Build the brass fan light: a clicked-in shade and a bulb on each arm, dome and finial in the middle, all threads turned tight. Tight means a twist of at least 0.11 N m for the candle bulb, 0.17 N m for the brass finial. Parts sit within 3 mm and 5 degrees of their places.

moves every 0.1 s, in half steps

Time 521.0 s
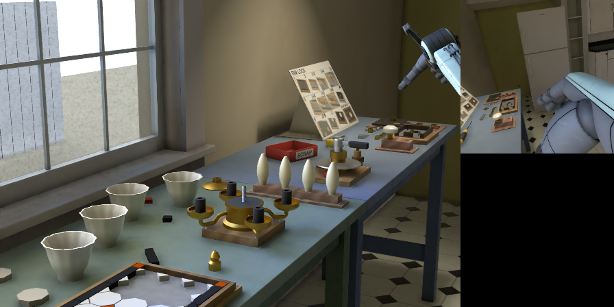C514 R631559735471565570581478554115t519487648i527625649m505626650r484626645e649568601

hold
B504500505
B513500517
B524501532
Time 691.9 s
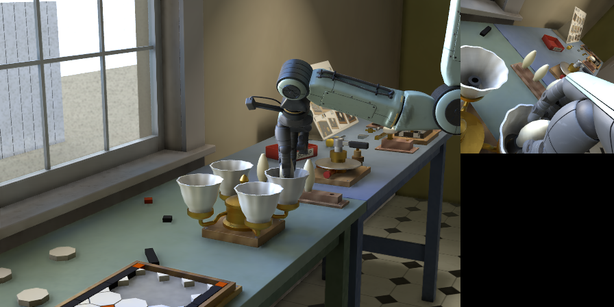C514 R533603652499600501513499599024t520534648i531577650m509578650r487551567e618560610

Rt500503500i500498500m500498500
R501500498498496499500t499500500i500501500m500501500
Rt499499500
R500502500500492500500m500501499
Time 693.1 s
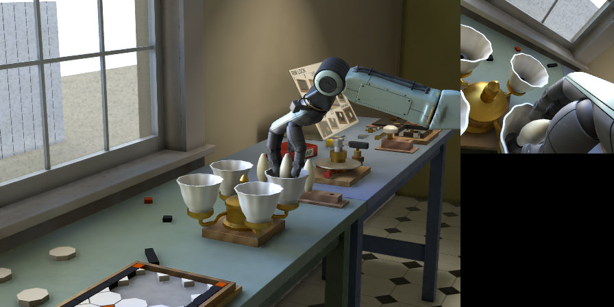C514 R533603652500600500435500576037t520528648i531584650m508584650r487548574e636559605

R502500501500446500500r500500505
R501498503501448503500
R499498502501448503500r500500502
R500500500500448500500
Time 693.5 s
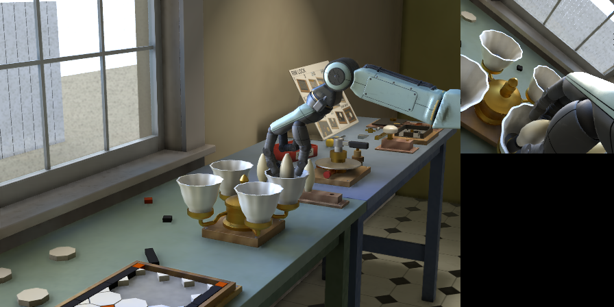C514 R533603652500600500410500544037t519528649i531584650m508584650r487548579e637559602

R499500502500446500500
R499500502500444500500
R501500503500442500500
R502500501498438499500
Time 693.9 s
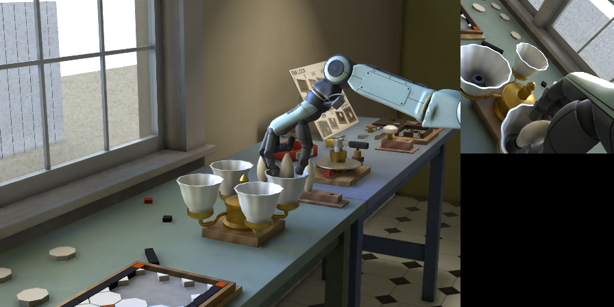C514 R533603652500600501400500503037t519528649i531584650m508584650r487548580e630560604

R500500500498432499500
R499500502500426500500
R499500502500418500500
R499502502499412497500
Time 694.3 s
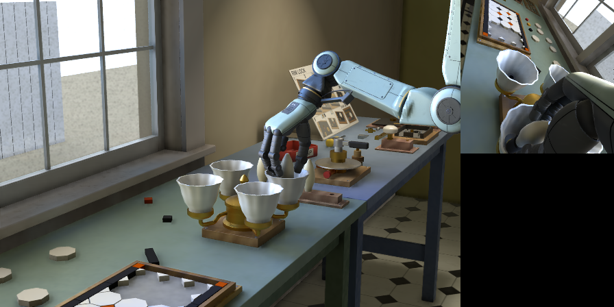C514 R533603652499600501414499449037t519528649i531584650m508584650r487548580e619560614

R499500502499406497500
R499500502499404497500
R500500500499434497500
R500500500499474497500
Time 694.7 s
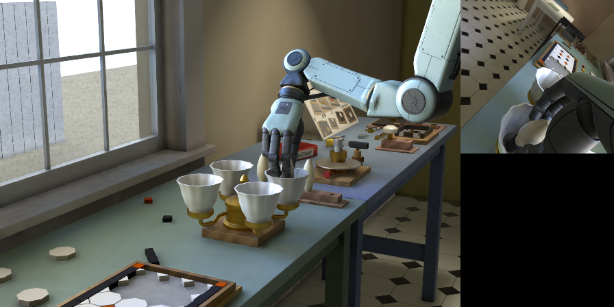C514 R532603653499600500460500408037t519528649i531584650m508584650r487548580e605557626

hold
hold
hold
Rt500501500m500499500
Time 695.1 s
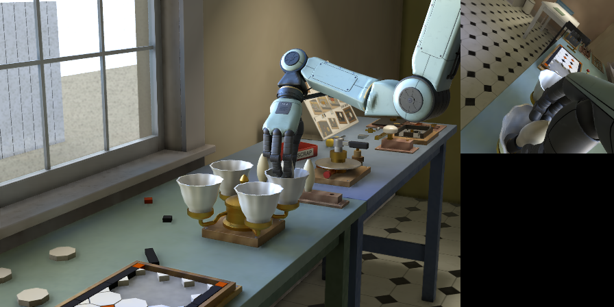C514 R533603653500600500462500407037t519528649i531584650m508584650r487548580e604557627

R500500500500502500500t500504500i500496500m500496500
R500500500500504500500t500505500m500495500
R501500498500504500500t500505500i500496500m500495500
R501500498500510500500t500504500i500496500m500496500
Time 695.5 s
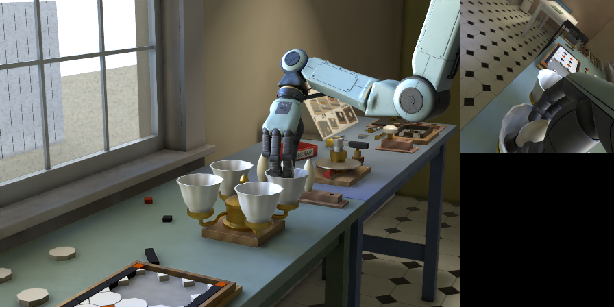C514 R533603653500600500460500408028t519532649i531580650m508579650r487548580e604557626

R500500500500522500500t502516495i499493498m500493497r500500499
R500500500500552500500t504533487i498485495m499486493r500500496
R501500498500582500500t505540483i497482494m499482492
R502500497500592500500t503533487i498485495m499486494r500500496
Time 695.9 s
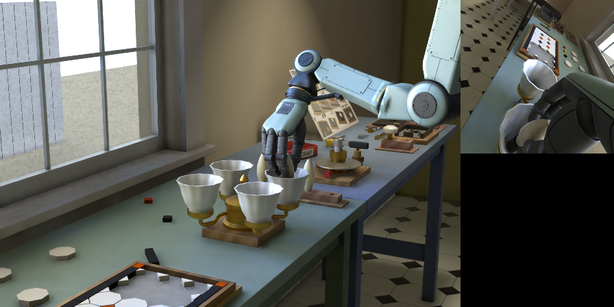C514 R533603653500600500436500423024t520535648i531578649m508578649r487548577e613559620

R502500497502590501500t504535486i498484494m499484493r500500497
R499500497502582501500t504532488i498485495m499485494r500500497
R499500497502576501500t504528490i498487496m500486494r500501497
R499498497502570501500t504526491i498489497m500488495r500501497
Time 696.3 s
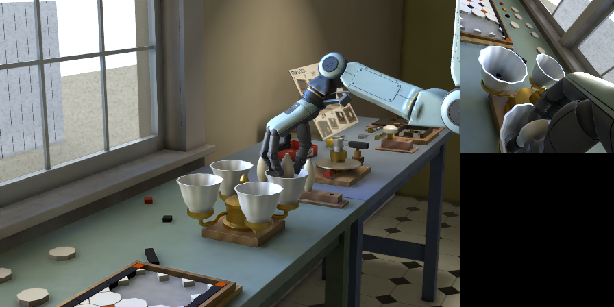C514 R533603652500600500402500479023t519535648i531577649m507578649r487549573e627560607

R498498499500564500500t503524492i498490497m500489496r500501497
R498500499500558500500t503522493r500501497
R499500497502554501500t503521493i498490497m500490496
R498498499503554499500i499491497r500501498
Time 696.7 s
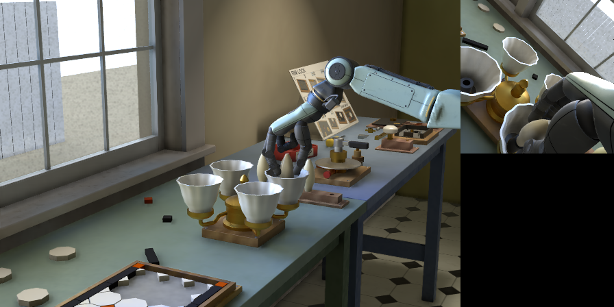C514 R533603652500600500405500531024t519535648i531578649m508578649r487550569e635559602

R498500499501552498500t503522493i499490497m500489496r500502499
R498500499500550500500t503525492i498488496m499488495
R498498499500552500500
R498498499501554498500t504525491
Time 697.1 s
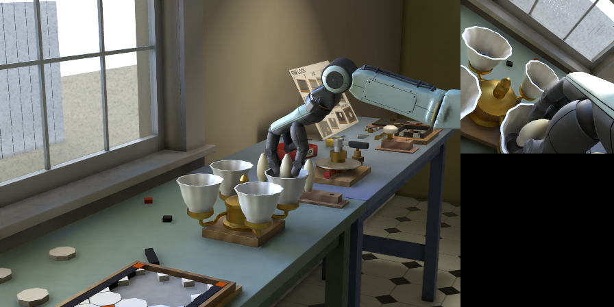C514 R533603652500600500424500565024t519535648i531578649m507578649r487552568e638559604

R498500499501554498500t504526491m500487495
R498498499500556500500t504527491i498487496
R500498500500562500500
R498500499500568500500
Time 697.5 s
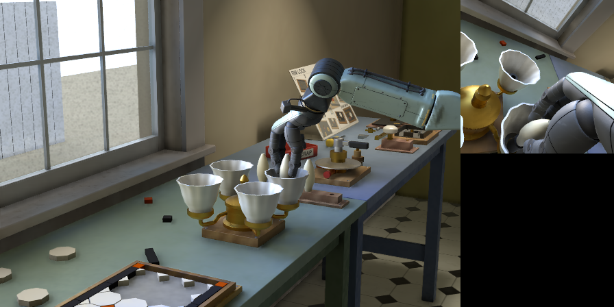C514 R533603652500600500459500591024t519535648i530578649m508578649r486552568e632560607

R498500499500574500500
R497500501498580499500
R497498501499558497500
R500498500499524497500
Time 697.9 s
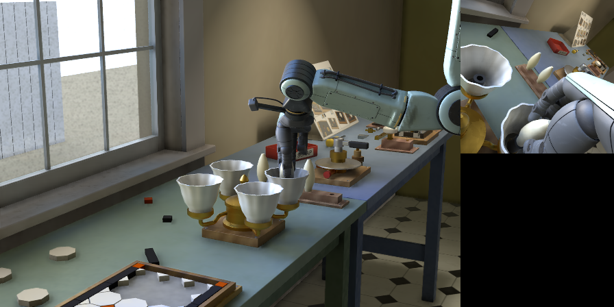C514 R532603652500600501510499599024t519535648i530578649m508578649r487552568e618560610

R500498500
Rt503525492i498488497
R500498500500500500500t502518495i499492498m500491497r500500499
Rt501508498i500496499m500496499
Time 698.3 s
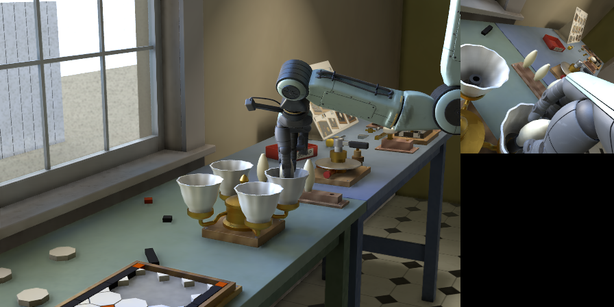C514 R532603652500600501512500599024t519535648i530578650m508578649r486552567e617560610

R500500500500498500500t500501500i500500499m500501500r500500501
R500500500500496500500t500499500r500500501
Ri500501500m500501500
R500500500498494499500
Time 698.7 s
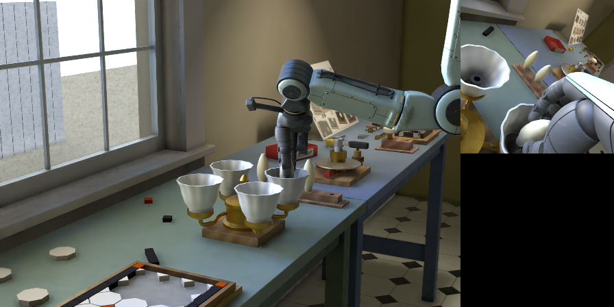C514 R532603652500600501511499599028t519533648i531580649m508580650r486552568e618560610

R500500500498488499500t500499500i500502501m500502500
R500500500500466500500t500497500i500503500m500504500
R502500501500438500500
R504500501499426502500t500497500i500501500m500501500r500499502
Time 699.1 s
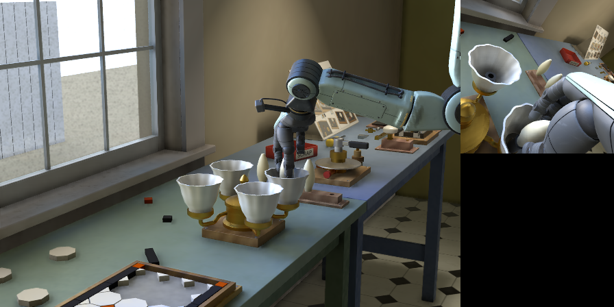C514 R532603652501600500491500600032t519531648i531582649m508583650r486552568e625560609

R503500499501428503500r500498505
R503500499501434503500r500497508
R500500500500440500500i500501500r500498508
R500500500500444500500r500499506
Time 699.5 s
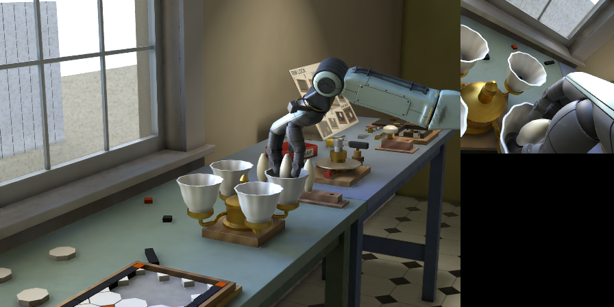C514 R533603652501600500438501579035t519529648i531583650m508583650r487549576e636559606

R500500500499446502500
R502500501499446502500
R502498501501448503500r500500501
R502500501502450501500
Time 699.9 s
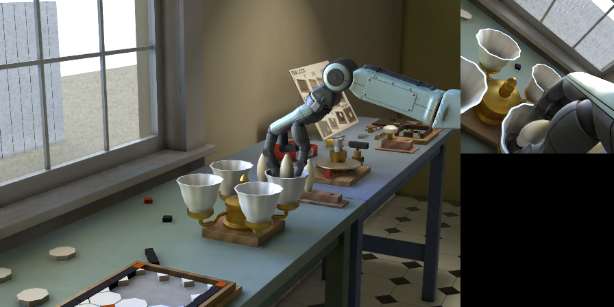C514 R533603652500600500412500548035t519529648i531584650m508583650r487549579e637559602

R499500502500448500500
R499500502500444500500
R499500502500442500500
R502502501498440499500
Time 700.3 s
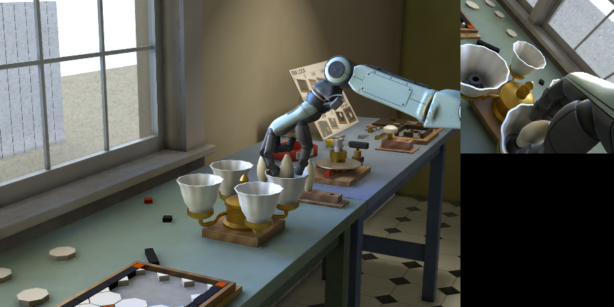C514 R533603652500600501400500508035t519529648i531584650m508583650r487549580e631560604

R502500501498434499500
R499500502500428500500
R499500502500422500500
R499500502499414497500
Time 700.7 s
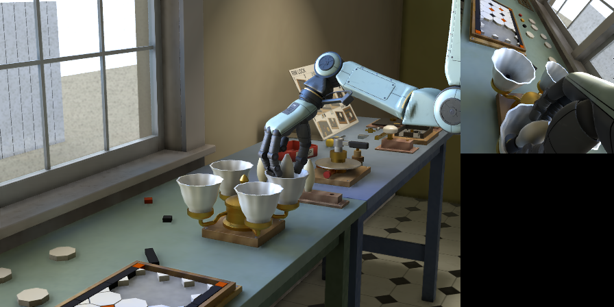C514 R533603652499600501410499455035t519529648i531584650m508583650r487549580e620560612

R499500502499408497500
R499500502499402497500
R500500500499420497500
R500498500499458497500
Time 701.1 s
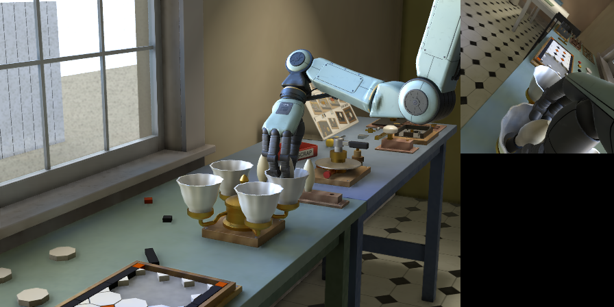C514 R532603653499600501458500409035t519529648i531584650m508583650r487549580e605557626

hold
hold
R501500498
hold
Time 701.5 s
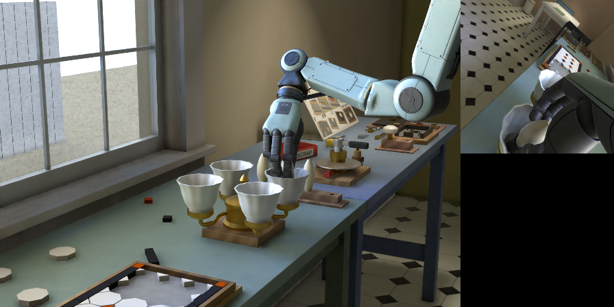C514 R533603653500600500462500407035t519529648i531584650m508583650r487549580e604557627

hold
R498502499
hold
hold
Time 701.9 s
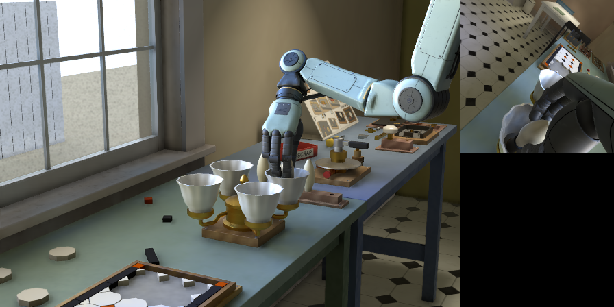C514 R533603652500600500462500407035t519529648i531584650m508583650r487549580e604557627

hold
R499500502500502500500t501501500m500499500
Rt501504500i500496500m500496500
R500498500500502500500m500495500
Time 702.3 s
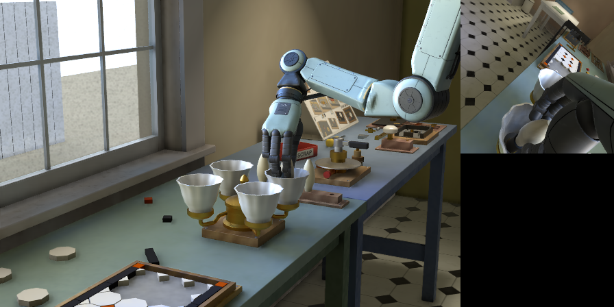C514 R532603653500600500461500408033t519530648i531583650m508582650r487549580e604557627

R501498498500504500500t500504500i500496500m500495500
R501500498500510500500t500499500i500496500m500495500
R500500500500520500500i500496500m501500500
R502502501500552500500t500501500i500501500m500499500
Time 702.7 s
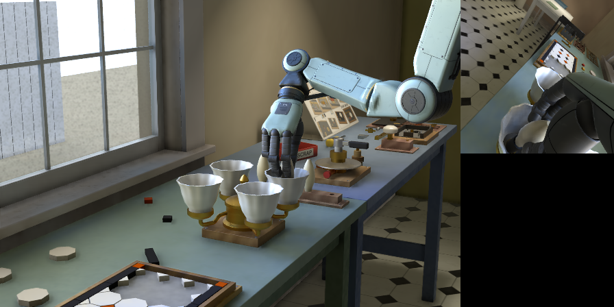C514 R532603652500600500454500411028t519531649i531578650m508578650r487549580e606557625

R502502501500584500500t502519495i499493497m500491496r500500498
R503500499500594500500t504537487i497483494m499483492r500500496
R502500497502592501500t506547479i497476492m499477489
R502498497502584501500t506545479i497477492r500500497
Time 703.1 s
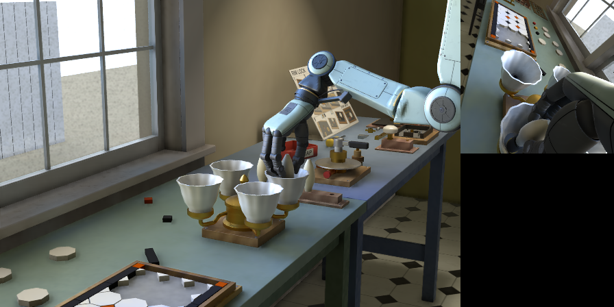C514 R533603653501600500409501458023t519535648i531577649m508577650r487549576e620560613

R501500498502576501500t506544480m498476489r500500497
R501500498502570501500t508541482i496481493m498477489r500500497
R499500497502564501500t507537485i496483494m499481491r500501497
R499500497502558501500t507530489i497487495m500484493r500501497
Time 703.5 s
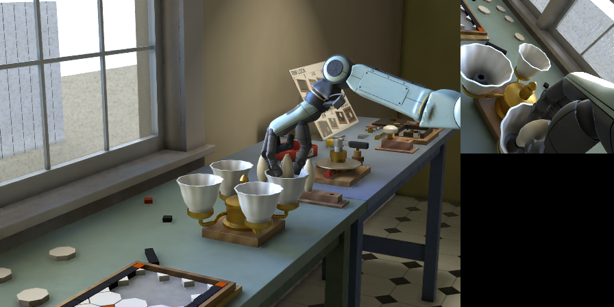C514 R533603652500600500401500511023t517535648i532576649m508577650r487549572e631560604

R499500497500556500500t507527491i497488496m499486494r500501497
R499500497500554500500t506523493i497489497m500487495r500501497
R499500497500552500500t505522493i497489497m500487495r500501497
R499500497500552500500t505521494r500501498
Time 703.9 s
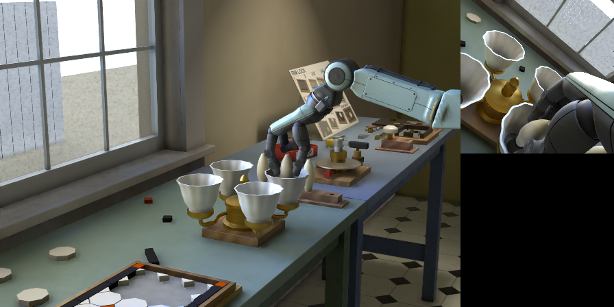C514 R533603652500600500413500550024t518535648i531577650m508577650r487551568e637559602

R499500497501554498500t506523493r500501499
R498500499501554498500t507527491i497487496m499485493
R498500499500558500500t507528490m499484493
R498500499500560500500t508529490i497486496
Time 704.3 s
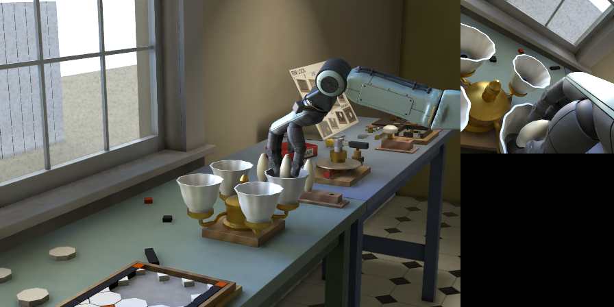C514 R533603652499600500441500580023t515535648i531577649m507577650r487552567e636559606

R498500499501558498500t510529490m500484493
R498500499501556498500t513529490
R499500497499556497500t515528491
R497500498498556499500t516526492i498488496m499486494
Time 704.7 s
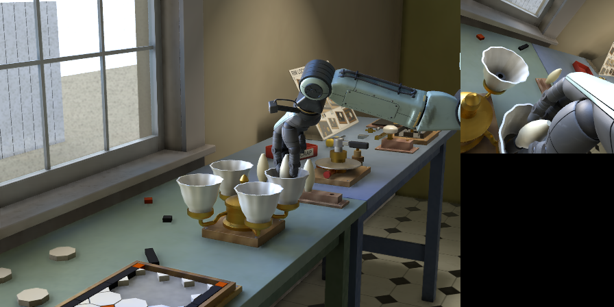C514 R533603652499600501479499598021t511536647i531576650m508576649r487552567e628560609

R495500497498556499500t518524492i498488496
R493500496498550499500t519522493m499490496
R491500496499530497500t519520494i497489496m500491496
Rt519518495m500493497
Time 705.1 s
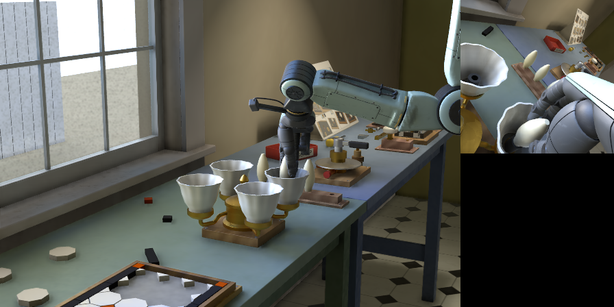C514 R534603652499600501510499599018t511538647i531577650m507573649r487552567e619560610

Rt519517495m500494497
Rt519518495i498487496m500493497
Rt514513497i499491497m500495498
Rt504504499i499497499m500498499
R489500498499498502500t499500500i499500500m500501500
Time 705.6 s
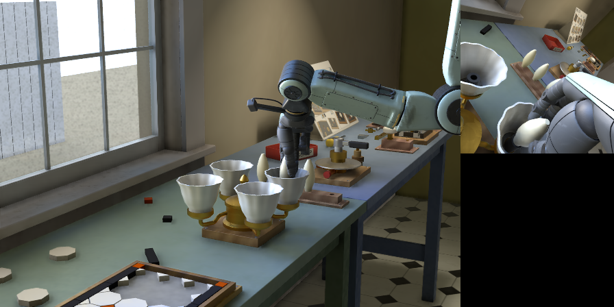C514 R534603652500600501512499599020t511537647i531579650m507574649r487552567e618560610

Rt500499500i499500500
R491500499498496499500t501499500i500501500
R494500498498496499500t502499500m500500499
R494492498499496502500t502497500i500503500m500502499
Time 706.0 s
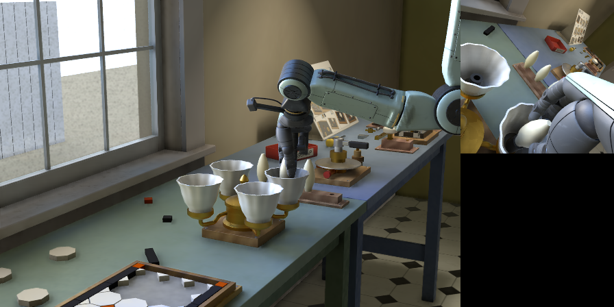C514 R533603652500600500510500600025t511534647i530581650m507577649r487552567e618560610

R496464499500496500500t505492501i500506500m500508500r500498504
R499436504500494500500t507489501i500508500m501512500r500497507
R507426522500494500500t506493501m501509501r500497508
R516436544500494500500i500502500m501504501r500499507
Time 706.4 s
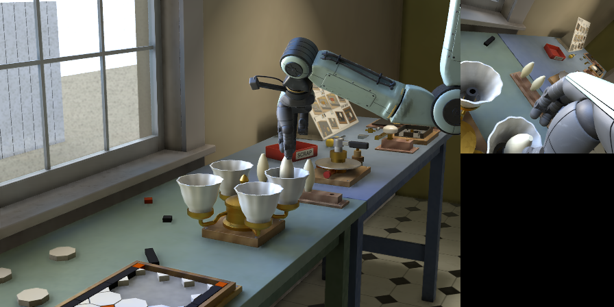C514 R533590655499600500506500600045t518525648i530589650m508588649r487548575e617560610

R523470570498492499500i500499500r500500505
R530502589501492498500t501500501m500499500
R532518596501494498500
R532522596500494500500r500500501
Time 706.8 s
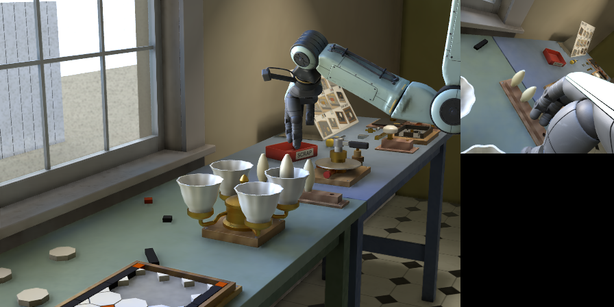C514 R540590674500600499500501600044t519524649i530587650m508588650r487548579e618560611

R532524596502492501500
R532526596503492499500
R531526595503494499500
R531530595503494502500
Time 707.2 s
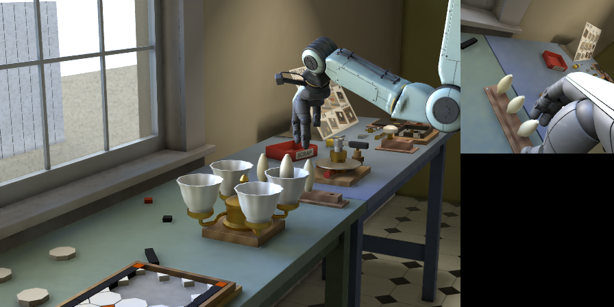C514 R547595695500600499495501600044t519525649i530587650m508588650r487548580e618560614

R529538586502492501500
R525542574503494499500
R516544549503496499500
R507542522
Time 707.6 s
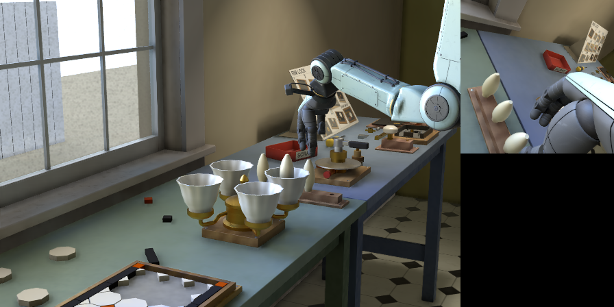C514 R552604709500600499490501600044t519525649i530587650m508588650r487548580e616560617

R501524506
hold
R501502498502500501500
hold
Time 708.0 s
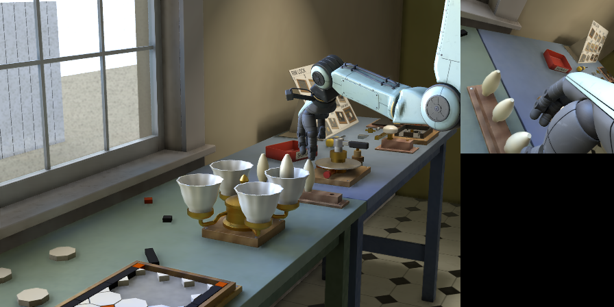C514 R552606709500600500490500600044t519525649i530587650m508588650r487548580e617560617

R500500500
hold
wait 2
R500498500
hold
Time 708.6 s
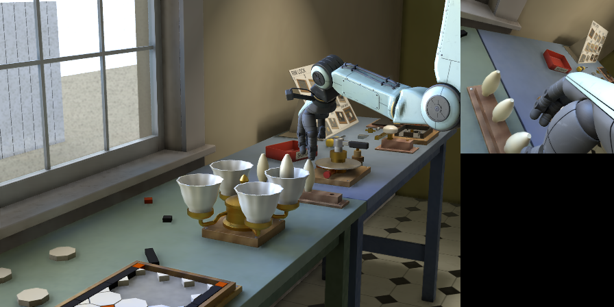C514 R552606709500600500490500600044t519525649i530587650m508588650r487548580e617560617

hold
R500504500
R500522500500498500500
R501544498
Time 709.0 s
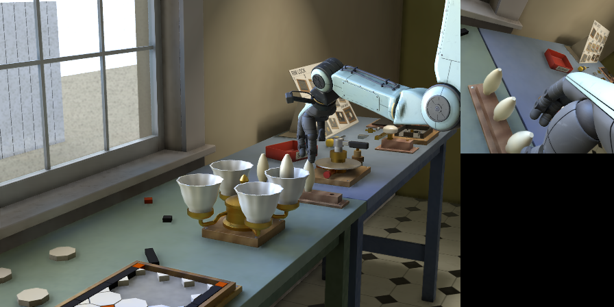C514 R552609709500600500489500599044t519525649i530587650m508588650r487548580e617560616

R501552498
R500550500
R500540500
R500530500
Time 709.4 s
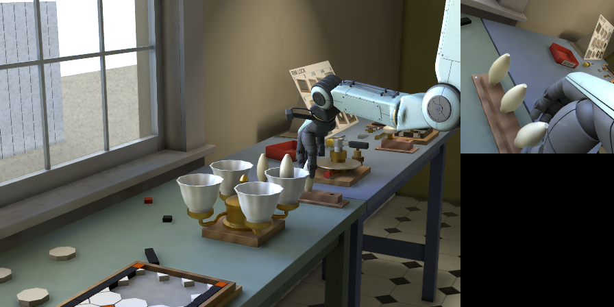C514 R552619709500600500489500599044t519525649i530587650m508588650r487548580e617560616

R500516500
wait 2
Rt500503500i500499500m500498500
R500502500t500506500i500496500m500495500
Rt500509500i500492500m500492500
